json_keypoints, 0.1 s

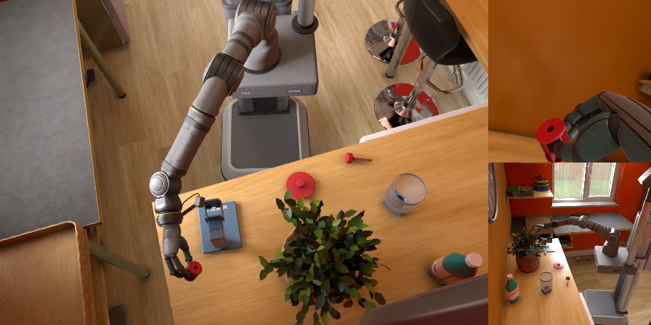R 743 -183 139, 61 36 -71, 79 -25 55, 14, tips 12 26 104, 19 53 106, 3 51 105. Camera 894 36 1124, -40 -7 -91, 0 100 -8
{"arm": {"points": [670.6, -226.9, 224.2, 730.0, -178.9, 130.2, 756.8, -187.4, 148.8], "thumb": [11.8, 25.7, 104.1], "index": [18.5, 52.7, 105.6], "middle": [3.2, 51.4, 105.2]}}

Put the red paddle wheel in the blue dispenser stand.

{"arm": {"points": [666.6, -202.6, 255.7, 727.7, -166.2, 158.5, 743.4, -165.2, 170.8], "thumb": [15.8, 40.8, 99.1], "index": [17.1, 40.4, 101.1], "middle": [3.4, 46.4, 103.4]}}
